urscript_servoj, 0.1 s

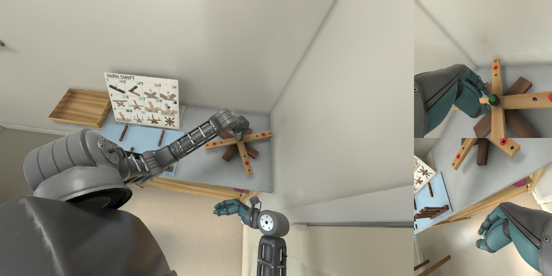R joints 14 14 -49 99 60 -88 55, 252 79 172, -87 36 -33, 46 37 -80, 10, tips 15 34 125, 21 59 125, 4 59 125, -12 60 122. L joints 2 14 3 101 9 -67 7, 539 334 155, 0 1 -100, -99 -12 0, 21, tips 15 -29 124, 25 -63 127, 6 -66 126, -10 -40 65. Torso joints 552. Base. Head 61 62. Camera 192 56 878, 23 41 -88, 87 -49 0
servoj([0.2389, 0.2481, -0.8507, 1.7276, 1.0521, -1.5433, 0.9520]) # right
rq_move(228) # right
set_thumb([0.015, 0.034, 0.125]) # right
set_index([0.021, 0.059, 0.125]) # right
set_middle([0.004, 0.059, 0.125]) # right
set_ring([-0.012, 0.060, 0.122]) # right
servoj([0.0428, 0.2427, 0.0494, 1.7697, 0.1611, -1.1743, 0.1265]) # left
rq_move(198) # left
set_thumb([0.015, -0.029, 0.124]) # left
set_index([0.025, -0.063, 0.127]) # left
set_middle([0.006, -0.066, 0.126]) # left
set_ring([-0.010, -0.040, 0.065]) # left
set_torso([0.552])
set_base([0.000, 0.000, 0.0000])
set_head([1.0574, 1.0808])

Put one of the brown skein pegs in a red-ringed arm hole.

servoj([0.2380, 0.2484, -0.8514, 1.7270, 1.0516, -1.5420, 0.9511]) # right
set_thumb([0.015, 0.034, 0.124]) # right
set_index([0.021, 0.060, 0.125]) # right
set_ring([-0.013, 0.060, 0.122]) # right
servoj([-0.0956, 0.2682, 0.1030, 1.9525, 0.2060, -1.2278, 0.1196]) # left
rq_move(178) # left
set_thumb([0.015, -0.025, 0.124]) # left
set_index([0.024, -0.069, 0.126]) # left
set_middle([0.006, -0.069, 0.126]) # left
set_ring([-0.010, -0.040, 0.066]) # left
set_base([0.000, 0.000, 0.0003])
set_head([1.0564, 1.0807])
